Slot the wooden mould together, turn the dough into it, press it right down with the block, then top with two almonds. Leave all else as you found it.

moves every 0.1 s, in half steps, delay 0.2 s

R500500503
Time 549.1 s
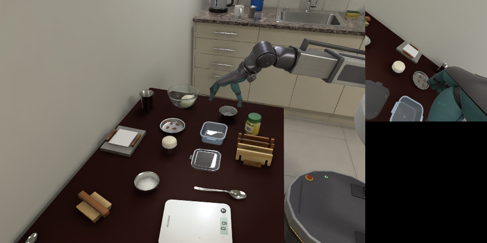C535 R545628470499600501409499541093t515490622i521603619m504605623r487605619l472601598e597585466

hold
Ri501500500r500493502l500498501
Ri502500500m501500500r500464501l501481507
Rm502500500r501442485l504457503
Rm502500500r503440464l509440481
Ri501500500r504463462l509453467
Rr503485473
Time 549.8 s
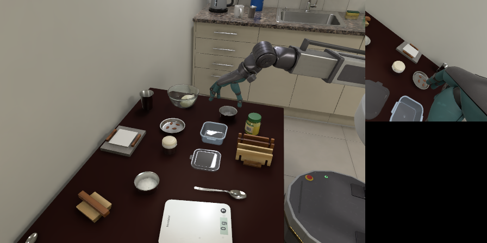C535 R545628470499600501409499541093t515490622i523603619m505605623r487569620l473580605e597585466

Rr501497492l502496488
Rr500499497l502499498
Rr500500498l501499498
Re499500498
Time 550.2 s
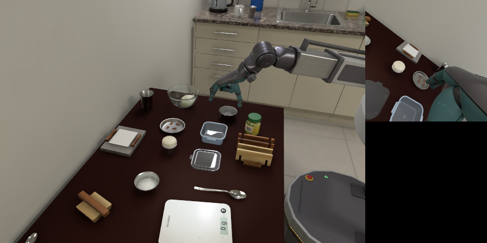C535 R545628470499600501409499541093t515490622i524603619m506605623r491532582l481534574e597585466

R500502503e500500497
Rr500500498l501500498e500498500
Rl501500499e501496502
Re500494500
Re502496499
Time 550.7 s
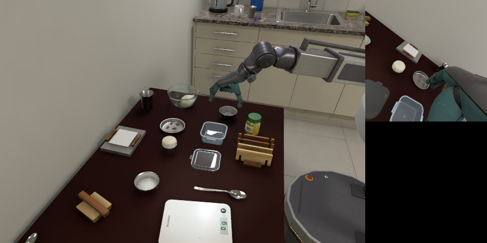C535 R546629470499600501409499541093t515490622i524603619m506605623r491532580l481532572e597584466

Re502494499
Re502494499
R500498503e502492499
Re502494499
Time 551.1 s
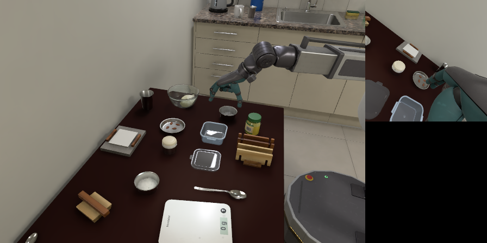C535 R545629470499600501409499541093t515490622i524603619m506605623r491532579l482532571e597583466

Re502496499
R498498501
hold
hold
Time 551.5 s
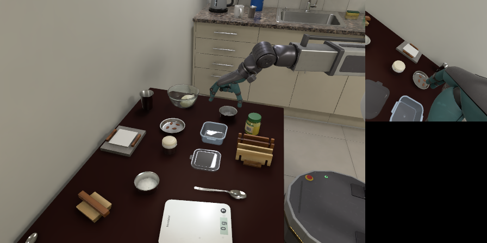C535 R545629471499600501409499540093t515490622i524603619m506605623r491532579l482532571e597582466

hold
hold
R507504502500492500500t500503500i500498501m500497500
R514510502500482500500t500506500i500495502m500494500
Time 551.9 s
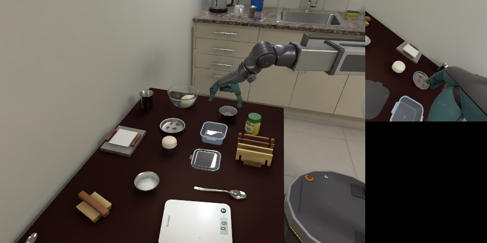C535 R545628470499600501409499540093t515490622i524603619m506605623r491532579l482532571e597582466

R521518501499472498500t500509500i500492502m500491500
R526522500499466498500t500510500i500491503m500490500
R528524501500462500500t500511500i500491502m500489500
R528524501500462500500t500511500i500492502m500489500
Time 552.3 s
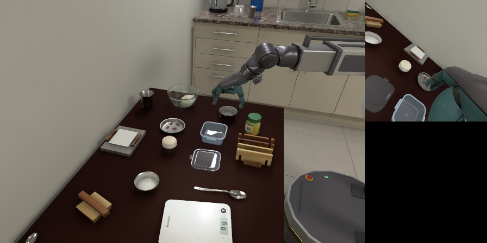C535 R549631470500600501404500526084t515498622i524597621m506597623r491532579l482532571e601583469

R528524501499462498500t500510500i500492501m500489500
R527526502499462498500t500508500i500491500m500489500
R528526501499462498500t500506500i500490500m500489500
R527524499499462498500t500505500i500491500m500489500
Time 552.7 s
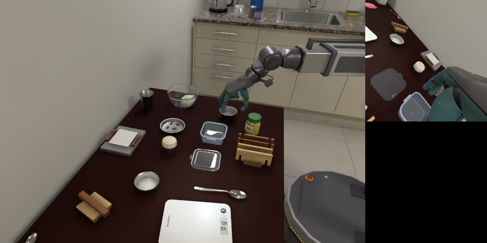C535 R555637470500600501400500499059t515511622i524586623m506583623r491532579l482532571e607588475

R527524499499462498500t500506500i500490500m500489500
R528526501500460500500t500506500i500490500m500489500
R528526501500460500500t500507500i500489500m500495500
R528524501499462498500t500507500i500493500m500495500
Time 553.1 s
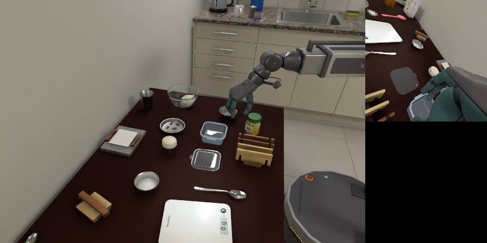C535 R560642469501600501403501474041t515517622i524575623m506571623r491532579l482532571e611592481

R528524501499462498500t500508500i500494500
R528526501499460498500t500510500m500497500
R527526499500460497500t500505500
R527526502500462497500i500499500
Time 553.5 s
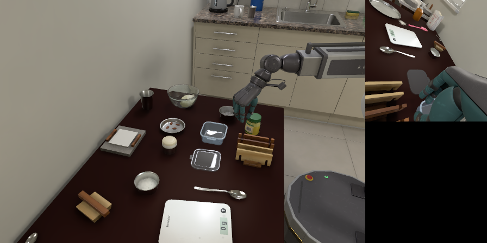C535 R567648469500600502416501445021t515527622i524563623m506563623r491532579l482532571e613596486

R528524501500462500500t500505498i499497499m500497499r500499498l500500499
R528524501500462500500t500503500i500499500m501500500r500500499l501500500
R528526501500462497500i500501500m500501500
R528526501500462497500l500500501
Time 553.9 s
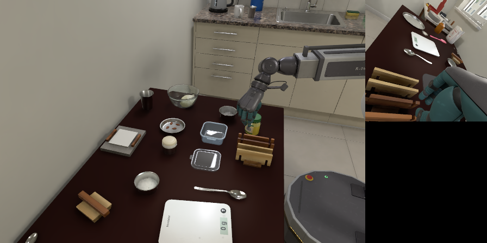C535 R573653468500600502435502424013t515533622i523560622m506561623r491531578l482532570e613601489

R527524499499460498500
R526524500499462498500
R521520501499470498500
R516514501499480498500
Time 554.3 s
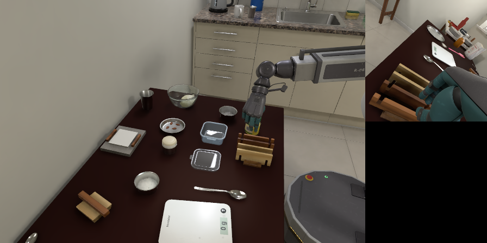C535 R579659468501600503459503409014t515534622i524562623m506562623r491532578l481532571e612605492

R508506501499490498500
hold
R500500503
R500500503500500500500
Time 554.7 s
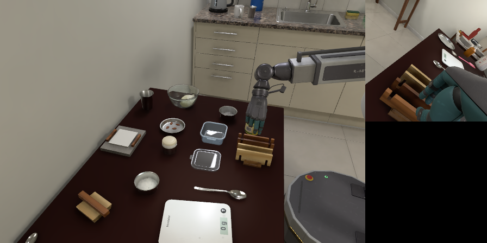C535 R582661467501600503471503404014t515534622i524562623m506562623r491532578l481532571e611608492

R500502503
R501516504
R499530506502498499500
R499538506
R501538504
R501534504
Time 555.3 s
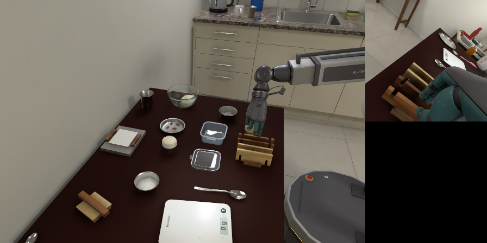C535 R582664468501600503472503404014t515534622i524562623m506562623r491532578l481532571e610611493

R500526503
R500516503
hold
hold
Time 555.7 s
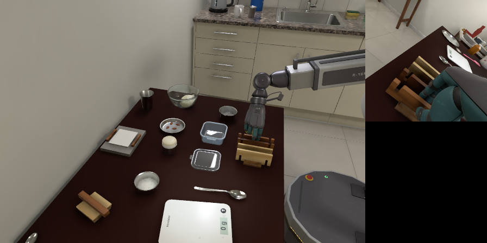C535 R582672468502600504472504404014t515534622i524562623m506562623r491532578l481532571e610616493

hold
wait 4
Rt500505500i500496499m500496500
Rt500506500i500495499m500495500
Rt500506499m500495500
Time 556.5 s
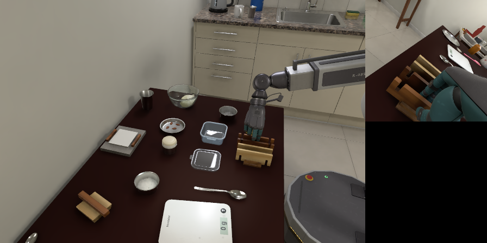C535 R582673468501600504472504404013t515534622i524562623m506562623r491532578l481532571e610617493

Ri500499500m500495500
Rt500504498i500502500m500498499l501500500
Rt500508497i499499500m500497498r500499497l501500498
R498500504t501512495i499497499m500495496r500499496l502499496
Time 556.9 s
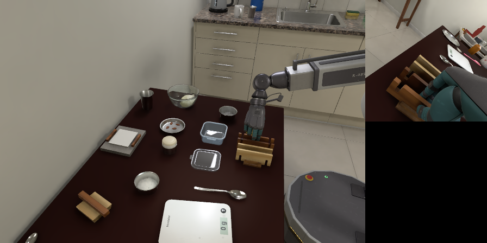C535 R582673468501600504472504404006t515538622i524559622m506558624r491532578l481532571e610617493

Rt501510496m500494497r500499496
R500490503m499493497r500499496l502499496
R501476502r500499496l502499496
R500460503r500499496l501499496
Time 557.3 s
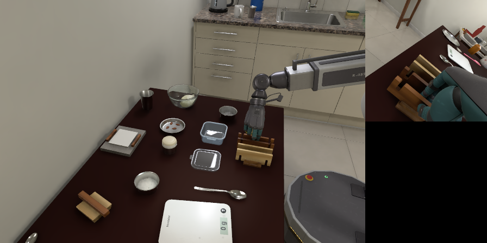C535 R582673469501600504472504404004t516540621i523559622m507558623r492531575l483531567e610617493

R500452503r500499496l501499496
R498444501i499495499m500494498r500499496l501500497
R498442501t500509497r500499496l501500497
R500446503r500499496
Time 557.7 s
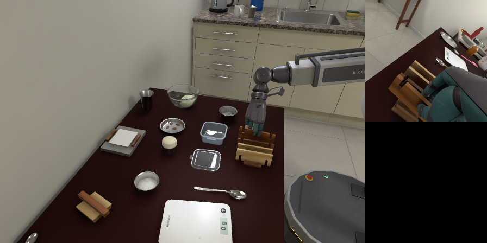C535 R582664469501600504472504404004t516540621i523560622m506558623r492529570l484530561e610611493

R500456503
R500470503i500497499r500500496l500501499
R500484503
hold
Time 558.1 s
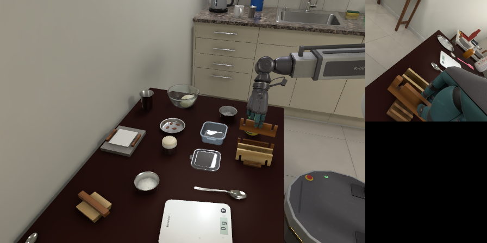C535 R582653469501600504472504404004t516539622i523559622m506557623r492528567l484530558e610602493

hold
Rr500500497l500501500
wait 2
B503504500
B507511500
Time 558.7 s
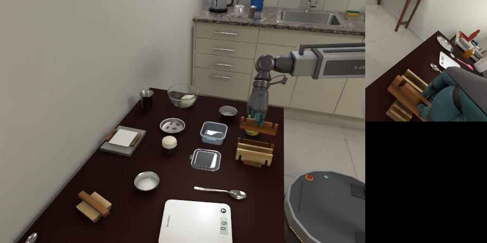C535 R582652469501600504472504404004t516539622i523559622m506557623r492529564l483531557e610600493

B512520500
B518528500
R496502498 B522535500
B526542500
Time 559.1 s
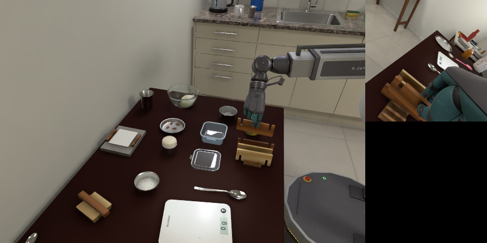C535 R577652465501600503472504404004t516539622i523559622m506557623r492529564l483531556e606600490

B530549500
B534553501
B535556501
B536558500
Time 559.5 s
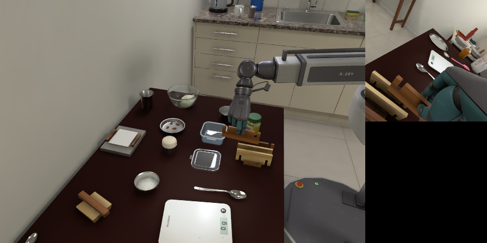C535 R558652453501600503472504404004t516539622i523559622m506557623r492529564l483531556e589601479

B538560500
B538560500
B537559500
B536557500
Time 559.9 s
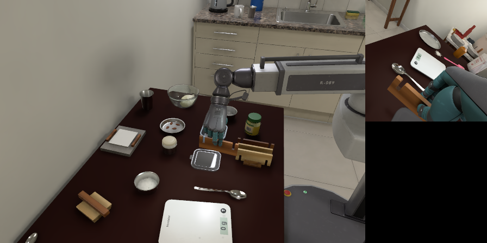C535 R537652438501600504472504404004t516539622i523559622m506557623r492529564l483531556e566600462

B533553500
B530549500
B527543500
B523536501
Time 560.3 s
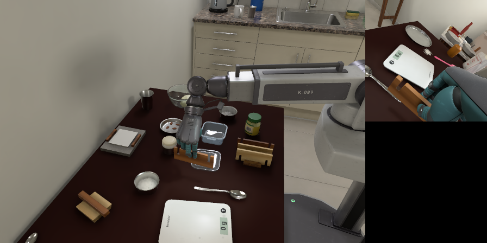C535 R511653420502600504472504404004t516539622i523559622m506557623r492529564l483531556e542600447

B518529501
Rt499509497m500494497 B513521500
B508512500
hold
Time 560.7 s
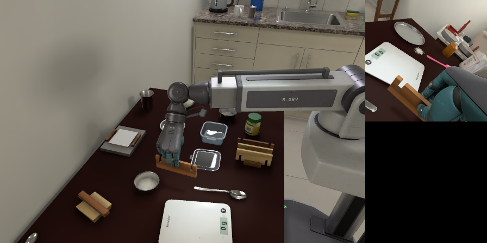C535 R497653411502600504473504404004t516539622i523559622m506557623r492529564l483531556e527600436

hold
hold
hold
hold
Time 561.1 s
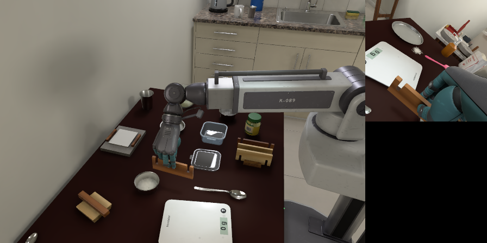C535 R496652410501600503472504404004t515539622i523559622m506557623r492529564l483531556e524600434

hold
hold
R488500514500508500500
R476500528500516500500
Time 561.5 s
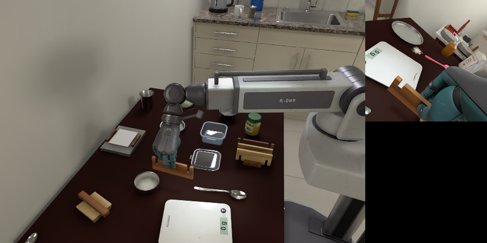C535 R495653409501600504473504404004t515539622i523559622m506557623r492529564l483531556e524600434

R460500543500526500500
R450500554500532500500
R445502560500536500500
R444502561500538500500
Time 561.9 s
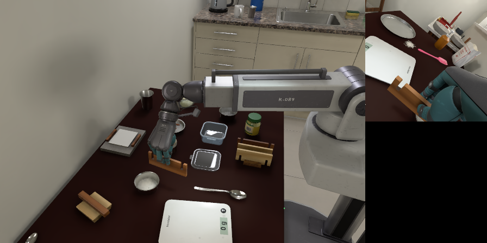C535 R491653414502600504462504407004t515539622i523559622m506557623r492529564l483531556e522601437

R445502560500538500500
R445500560501538502500
R445500560501538502500
R445502560501538502500
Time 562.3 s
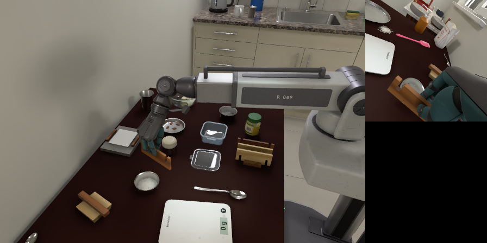C535 R478653428503600502437504423004t515539622i523559622m506557623r492529564l483531556e517601446

R445502560501536502500
R445502560501538502500
R445502563501538502500
R445502560500538500500
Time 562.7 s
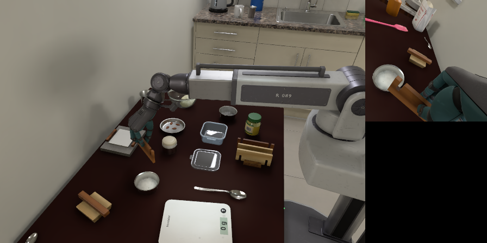C535 R467653440503600502418504442004t515539622i523559622m506557623r492529564l483531556e511601452

R445500560500538500500
R445500560501538502500
R445502560501538502500
R445502560501536502500
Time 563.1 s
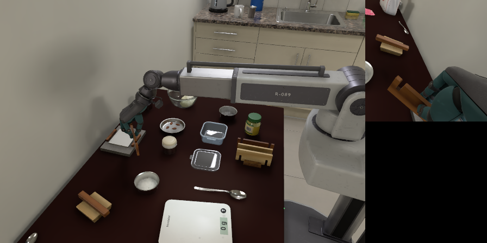C535 R455654453504600500406504467004t515539622i523559622m506557623r492529564l483531556e504602459

R445502560501536502500
R445502560501538502500
R444504558500538500500
R445506560500538500500
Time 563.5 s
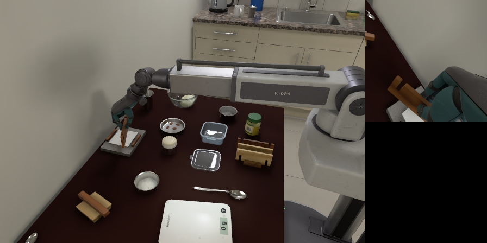C535 R445654464503600500401503489004t515539622i523559622m506557623r492529564l483531556e495602464

R447510559503538500500
R449514555503534500500
R462524542501526502500
R477530526500516500500
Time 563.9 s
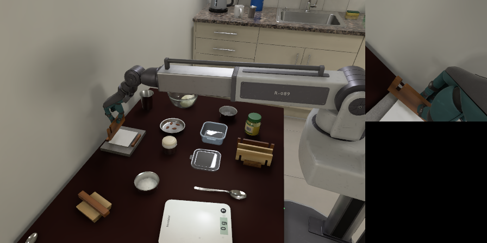C535 R433656477503600499402503520004t515539622i523559622m506557623r492529564l483531557e485604469

R491520512500508500500
hold
hold
hold
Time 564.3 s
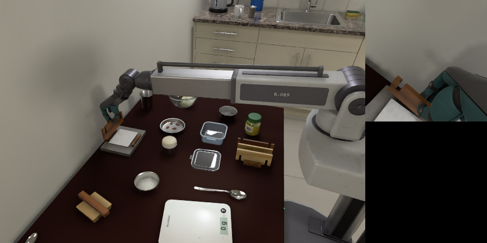C535 R428660482503600498405503530004t515539622i523559622m506557623r492529564l483531557e479608471

hold
hold
R494512502501494502500
R490526503500490503500
R491532505498490501500
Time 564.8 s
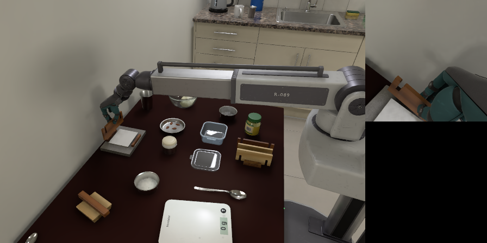C535 R428661482503600498405503530004t515539622i523559622m506557623r492529564l483531557e479608471

R494528505498492501500
R495520504
R497516502
R498516501
